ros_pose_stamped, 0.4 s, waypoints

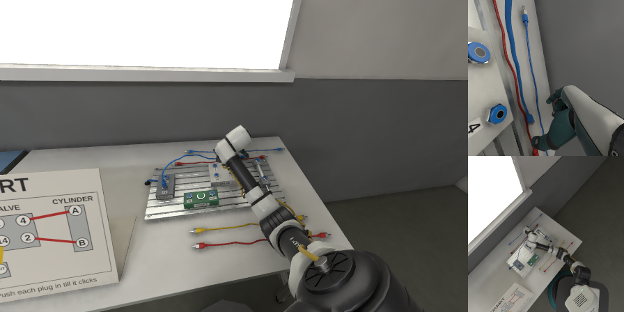R 559 -541 48, -7 -58 -81, 99 -13 1, 50, tips 15 2 124, 15 92 126, 6 43 74, -10 40 66, -22 40 59. Base. Head -41 36. Camera 112 -62 565, 55 -53 -65, -65 -76 7
pose: {position: {x: 0.5593, y: -0.5410, z: 0.0480}, orientation: {x: 0.715, y: 0.627, z: -0.229, w: 0.205}}
gripper: {position: 0.0505}
thumb: {thumb_x: 0.0147, thumb_y: 0.0021, thumb_z: 0.1243}
index: {index_x: 0.0146, index_y: 0.0918, index_z: 0.1256}
middle: {middle_x: 0.0065, middle_y: 0.0434, middle_z: 0.0741}
ring: {ring_x: -0.0097, ring_y: 0.0401, ring_z: 0.0660}
little: {little_x: -0.0216, little_y: 0.0396, little_z: 0.0590}
base: {forward: 0.0000, left: 0.0000, turn_left: 0.000}
head: {pan: -0.715, tilt: 0.620}

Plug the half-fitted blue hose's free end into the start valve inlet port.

pose: {position: {x: 0.5766, y: -0.5437, z: 0.0227}, orientation: {x: 0.715, y: 0.628, z: -0.229, w: 0.204}}
thumb: {thumb_x: 0.0162, thumb_y: 0.0027, thumb_z: 0.1242}
middle: {middle_x: 0.0065, middle_y: 0.0437, middle_z: 0.0736}
ring: {ring_x: -0.0098, ring_y: 0.0400, ring_z: 0.0658}
little: {little_x: -0.0214, little_y: 0.0395, little_z: 0.0587}
base: {forward: -0.0001, left: -0.0001, turn_left: -0.001}
